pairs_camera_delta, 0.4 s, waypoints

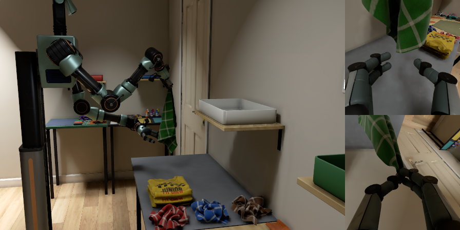R -19 -164 1706, 32 56 76, -57 -53 63, 0, tips 0 -6 146, 12 3 147, -12 6 147. L -94 150 1825, 71 45 -53, -65 13 -75, 45, tips 0 31 145, 12 -31 146, -12 -30 146. Base. Camera 1413, 1 -98 -18

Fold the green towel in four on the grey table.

R: position x=+0 y=-1 z=-1 thumb thumb_x=+0 thumb_y=+14 thumb_z=-7 index index_x=+0 index_y=-10 index_z=-5 middle middle_x=+0 middle_y=-10 middle_z=-4 | L: position x=+8 y=+8 z=-1 rotation rx=+0.1 ry=-0.1 rz=+0.1 thumb thumb_x=+0 thumb_y=+0 thumb_z=+0 index index_x=+0 index_y=+0 index_z=+0 middle middle_x=+0 middle_y=+0 middle_z=+0 | base forward=+0 left=+0 turn_left=+0.0
